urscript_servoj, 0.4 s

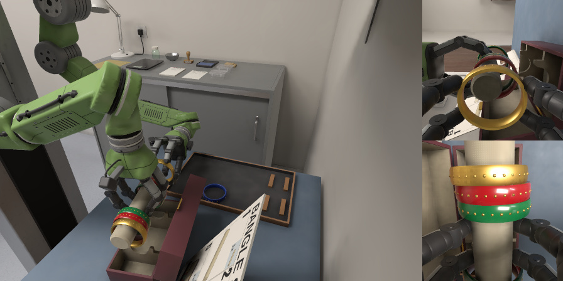R joints -11 -17 84 46 120 148 -59, 490 -120 140, 0 0 -100, -98 -17 0, 32, tips 18 -24 146, 18 24 145, -18 24 145, -18 -24 146. L joints 10 -25 60 43 124 -109 -67, 467 8 129, 17 -99 -2, 1 2 -100, 56, tips 19 36 146, 18 -37 146, -18 -36 146, -18 35 146. Torso joints 734. Base. Camera 770 -428 536, -30 79 -53, 94 35 -1
servoj([-0.1897, -0.3017, 1.4698, 0.8023, 2.0866, 2.5816, -1.0359]) # right
rq_move(190) # right
set_thumb([0.018, -0.024, 0.146]) # right
set_index([0.018, 0.024, 0.145]) # right
set_middle([-0.018, 0.024, 0.145]) # right
set_ring([-0.018, -0.024, 0.146]) # right
servoj([0.1670, -0.4341, 1.0517, 0.7510, 2.1657, -1.9026, -1.1737]) # left
rq_move(141) # left
set_thumb([0.019, 0.036, 0.146]) # left
set_index([0.018, -0.037, 0.146]) # left
set_middle([-0.018, -0.036, 0.146]) # left
set_ring([-0.018, 0.035, 0.146]) # left
set_torso([0.734])
set_base([0.000, 0.000, 0.0000])

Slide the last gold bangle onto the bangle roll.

servoj([-0.1899, -0.3019, 1.4713, 0.8014, 2.0854, 2.5827, -1.0367]) # right
rq_move(220) # right
set_thumb([0.018, 0.005, 0.133]) # right
set_index([0.018, -0.018, 0.122]) # right
set_middle([-0.018, -0.018, 0.123]) # right
set_ring([-0.018, 0.018, 0.124]) # right
servoj([0.1463, -0.4344, 1.0416, 0.7511, 2.1734, -1.8684, -1.1927]) # left
rq_move(170) # left
set_thumb([0.019, 0.026, 0.144]) # left
set_index([0.018, -0.023, 0.144]) # left
set_middle([-0.018, -0.024, 0.144]) # left
set_ring([-0.018, 0.023, 0.144]) # left
set_base([0.000, 0.000, -0.0002])
